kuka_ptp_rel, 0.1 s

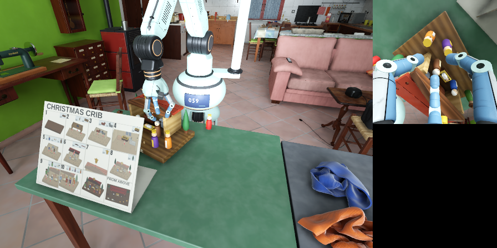R joints 17 28 108 8 42 69, 451 -119 185, -1 7 -100, -3 -100 -7, 42, tips 0 -29 146, 25 15 147, -25 14 147. Torso joints 312. Base. Camera 1088 76 559, -84 -11 -54, -14 99 0

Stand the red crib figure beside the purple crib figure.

PTP_REL {A1 -1.50, A2 -1.28, A3 1.78, A4 -0.90, A5 -0.08, A6 -9.14}
GRIP(42.2)
